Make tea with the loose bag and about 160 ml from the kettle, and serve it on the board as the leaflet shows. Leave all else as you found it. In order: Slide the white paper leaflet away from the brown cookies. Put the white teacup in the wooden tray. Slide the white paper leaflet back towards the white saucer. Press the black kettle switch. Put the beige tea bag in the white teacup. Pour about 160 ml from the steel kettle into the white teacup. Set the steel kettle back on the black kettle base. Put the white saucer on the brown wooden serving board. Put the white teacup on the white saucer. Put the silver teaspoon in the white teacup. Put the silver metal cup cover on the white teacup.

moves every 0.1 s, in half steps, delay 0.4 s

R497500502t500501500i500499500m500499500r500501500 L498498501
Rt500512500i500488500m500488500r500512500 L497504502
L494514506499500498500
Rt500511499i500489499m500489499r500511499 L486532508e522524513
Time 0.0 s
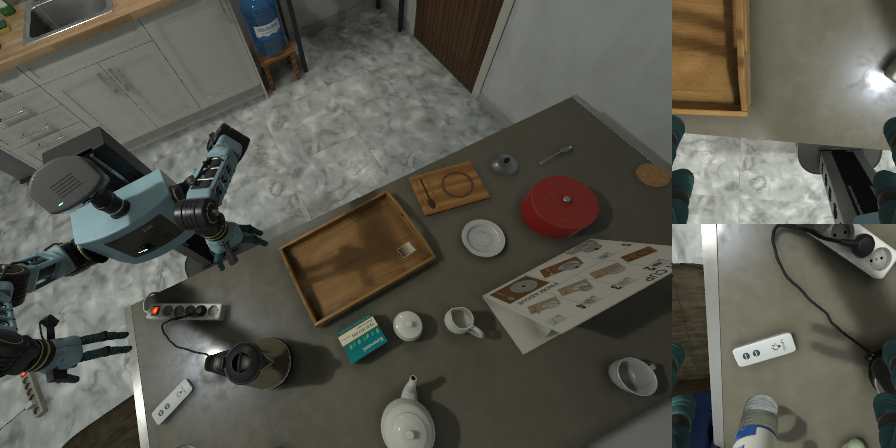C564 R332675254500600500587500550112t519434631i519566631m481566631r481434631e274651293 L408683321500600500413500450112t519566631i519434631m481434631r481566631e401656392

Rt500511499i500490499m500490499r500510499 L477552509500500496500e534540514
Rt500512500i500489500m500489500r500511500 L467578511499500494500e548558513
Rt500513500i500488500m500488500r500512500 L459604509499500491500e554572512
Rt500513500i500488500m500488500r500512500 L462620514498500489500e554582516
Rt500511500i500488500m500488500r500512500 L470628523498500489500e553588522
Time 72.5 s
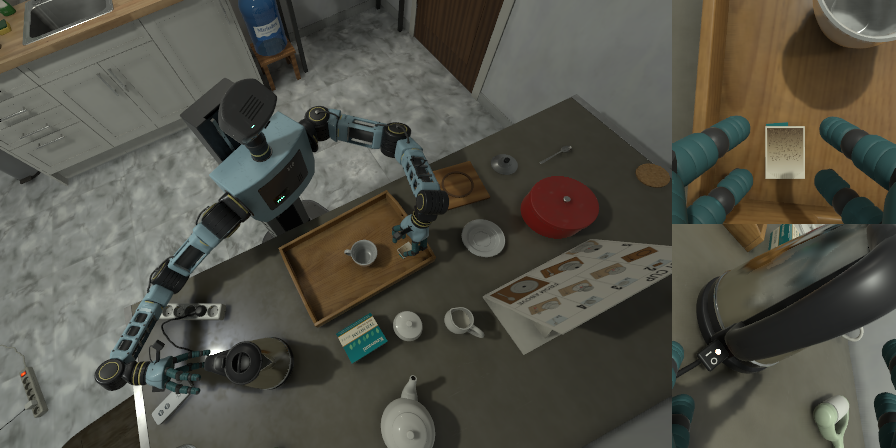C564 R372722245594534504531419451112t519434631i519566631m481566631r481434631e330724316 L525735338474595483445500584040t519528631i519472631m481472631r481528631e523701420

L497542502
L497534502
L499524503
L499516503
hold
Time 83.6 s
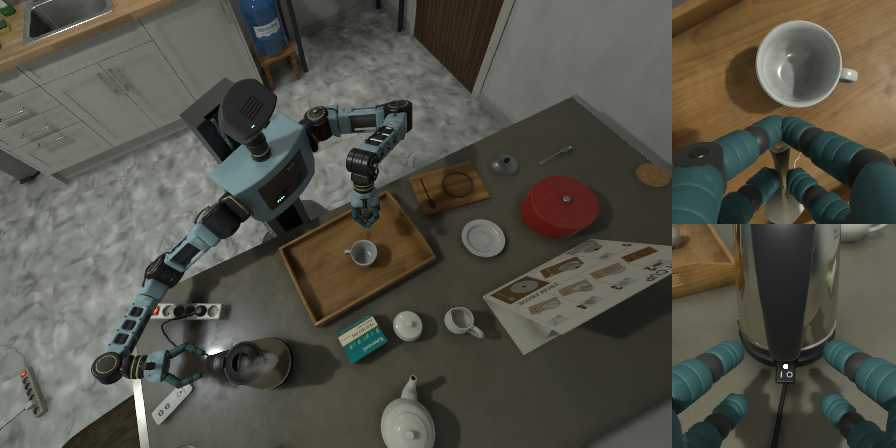C564 R369724249590543504505500400046t519469631i519531631m481531631r481469631e326722320 L495714354500595469400500500000t519504631i519495633m481490632r481508632e526690435

hold
hold
hold
hold
hold
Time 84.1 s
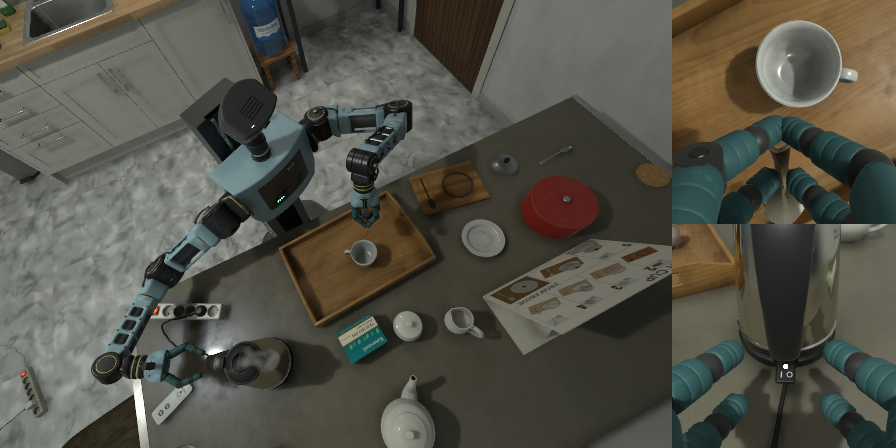C564 R369724249590543504505500400046t519469631i519531631m481531631r481469631e326722320 L495714354500595469400500500000t519504631i519495633m481490632r481508632e526690435

hold
hold
hold
hold
hold
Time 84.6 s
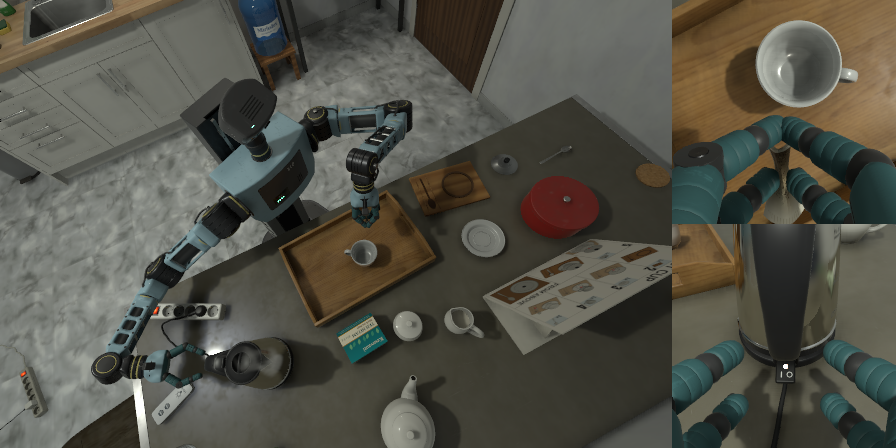C564 R369724249590543504505500400046t519469631i519531631m481531631r481469631e326722320 L495714354500595469400500500000t519504631i519495633m481490632r481508632e526690435

hold
hold
hold
hold
hold
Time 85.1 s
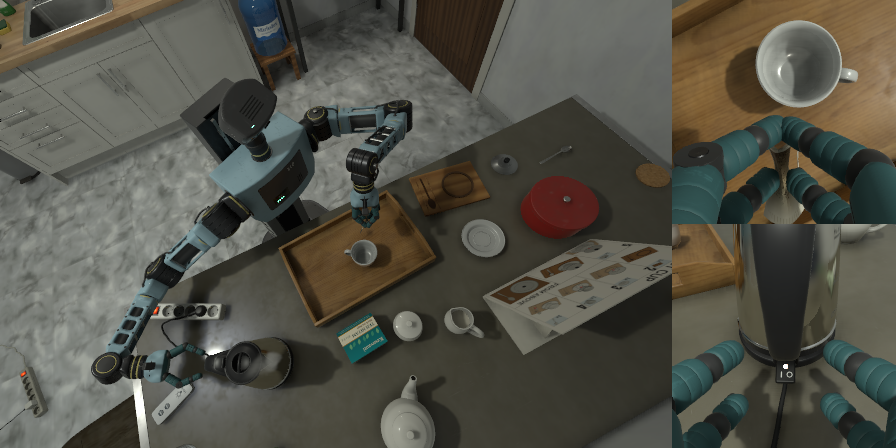C564 R369724249590543504505500400046t519469631i519531631m481531631r481469631e326722320 L495714354500595469400500500000t519504631i519495633m481490632r481508632e526690435

hold
hold
hold
hold
hold
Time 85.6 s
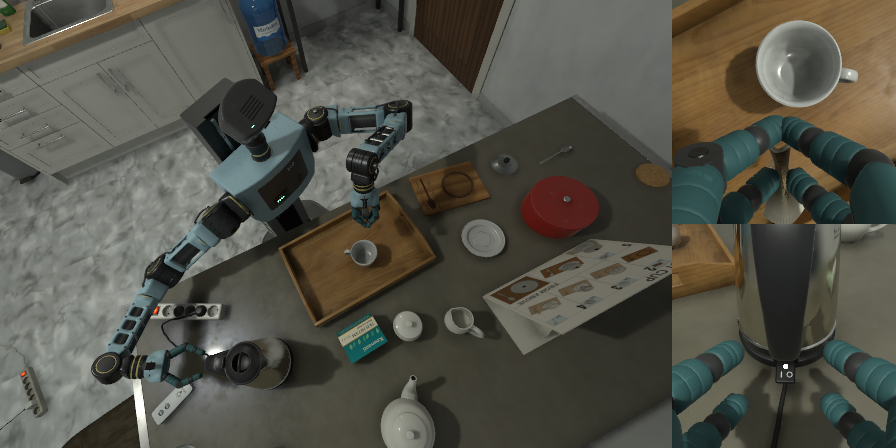C564 R369724249590543504505500400046t519469631i519531631m481531631r481469631e326722320 L495714354500595469400500500000t519504631i519495633m481490632r481508632e526690435

hold
hold
hold
hold
hold
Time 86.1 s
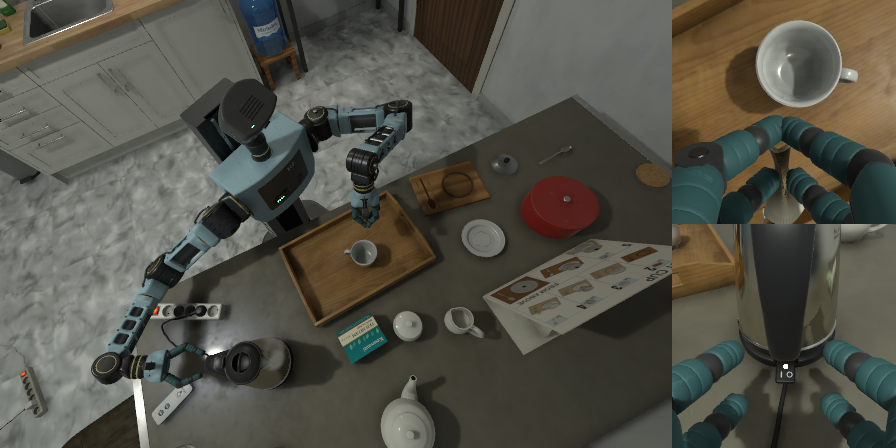C564 R369724249590543504505500400046t519469631i519531631m481531631r481469631e326722320 L495714354500595469400500500000t519504631i519495633m481490632r481508632e526690435

hold
hold
hold
hold
hold
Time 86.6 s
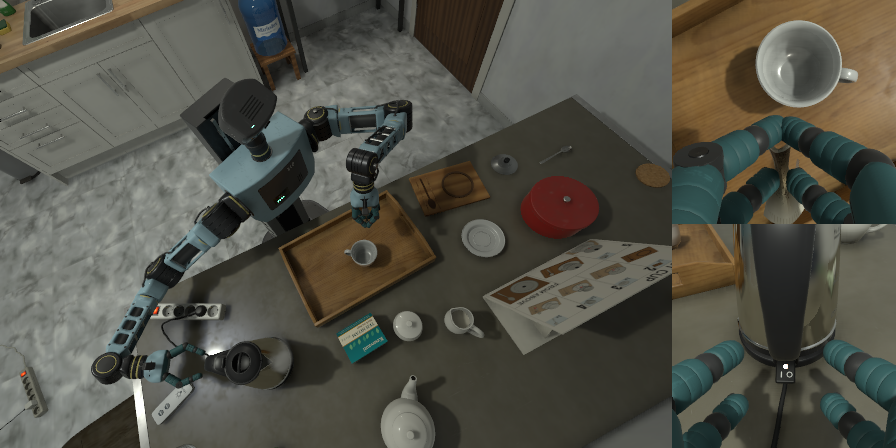C564 R369724249590543504505500400046t519469631i519531631m481531631r481469631e326722320 L495714354500595469400500500000t519504631i519495633m481490632r481508632e526690435

hold
hold
hold
hold
hold
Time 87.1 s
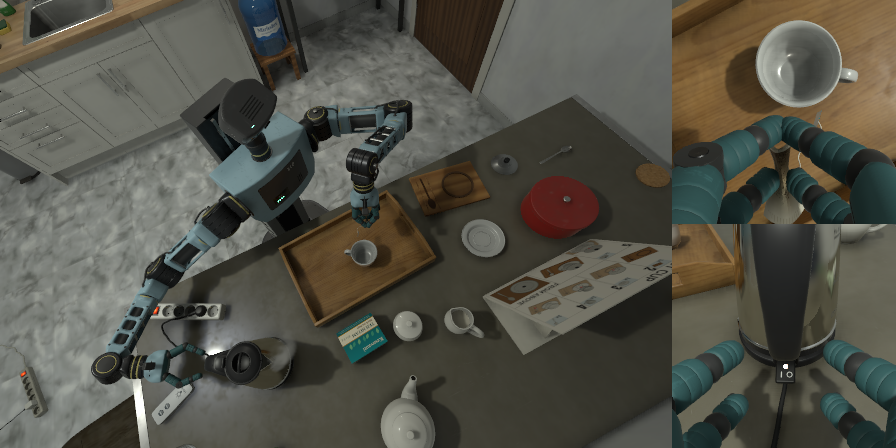C564 R369724249590543504505500400046t519469631i519531631m481531631r481469631e326722320 L495714354500595469400500500000t519504631i519495633m481490632r481508632e526690435

hold
hold
hold
hold
hold
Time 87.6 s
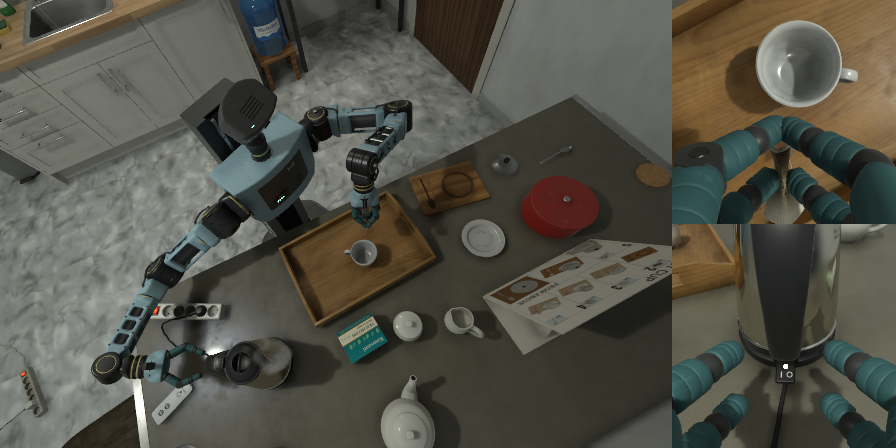C564 R369724249590543504505500400046t519469631i519531631m481531631r481469631e326722320 L495714354500595469400500500000t519504631i519495633m481490632r481508632e526690435

hold
hold
hold
hold
hold
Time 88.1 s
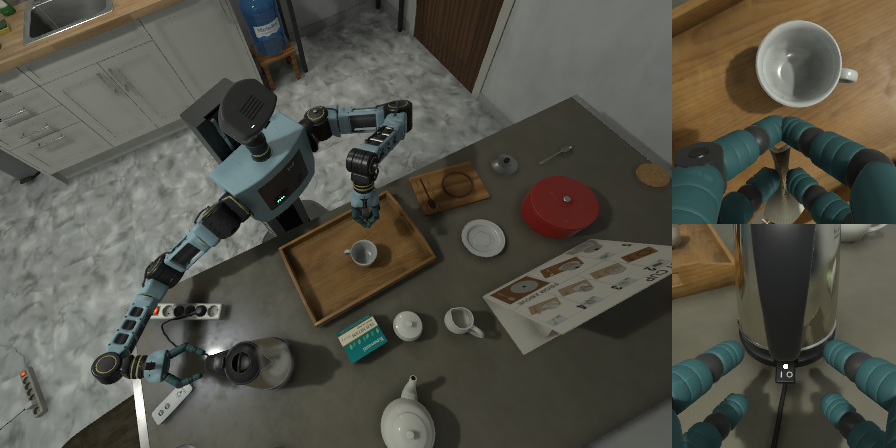C564 R369724249590543504505500400046t519469631i519531631m481531631r481469631e326722320 L495714354500595469400500500000t519504631i519495633m481490632r481508632e526690435

hold
hold
hold
hold
hold
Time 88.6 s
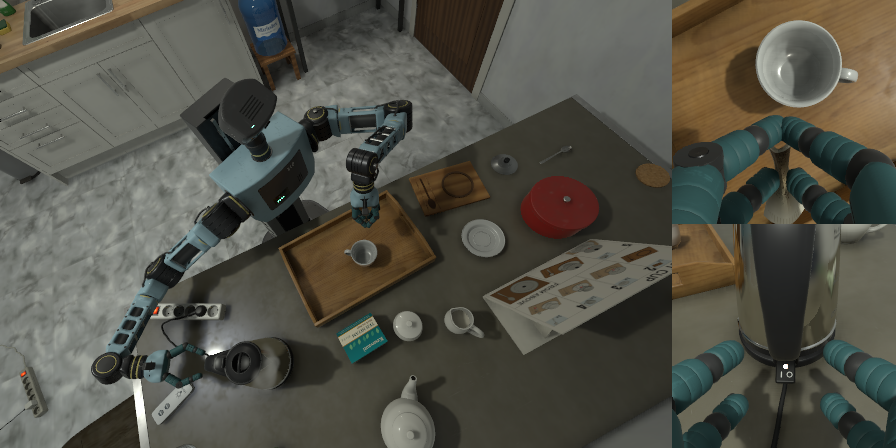C564 R369724249590543504505500400046t519469631i519531631m481531631r481469631e326722320 L495714354500595469400500500000t519504631i519495633m481490632r481508632e526690435

hold
hold
hold
hold
hold
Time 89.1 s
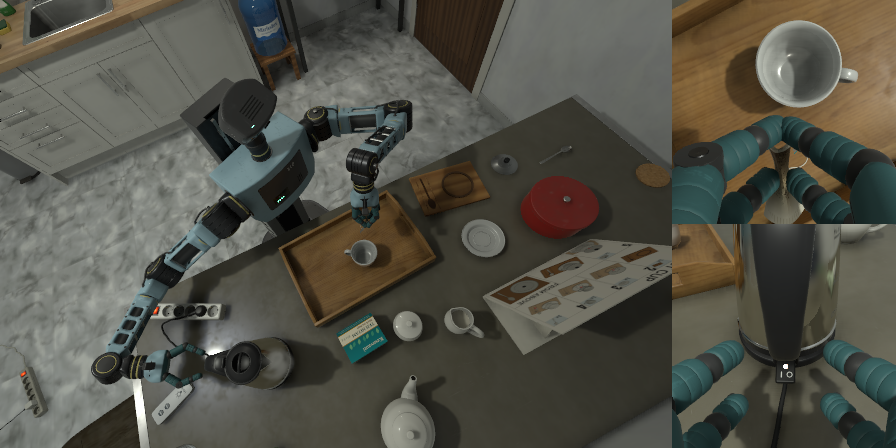C564 R369724249590543504505500400046t519469631i519531631m481531631r481469631e326722320 L495714354500595469400500500000t519504631i519495633m481490632r481508632e526690435

hold
hold
hold
hold
hold
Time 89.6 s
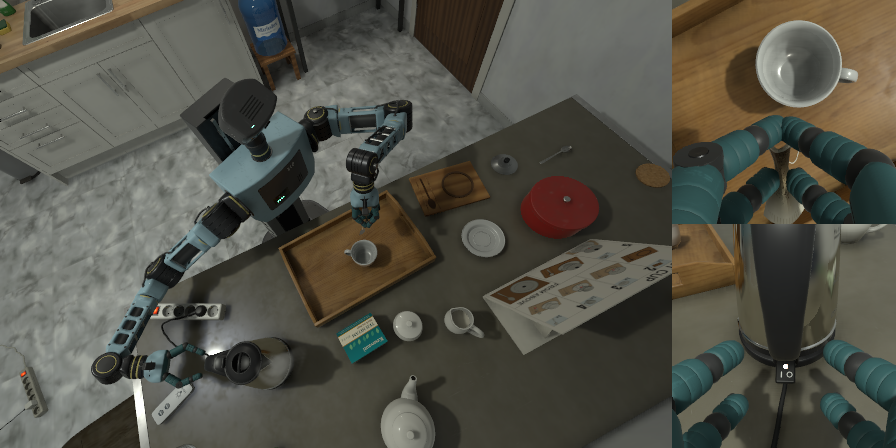C564 R369724249590543504505500400046t519469631i519531631m481531631r481469631e326722320 L495714354500595469400500500000t519504631i519495633m481490632r481508632e526690435

hold
hold
hold
hold
hold
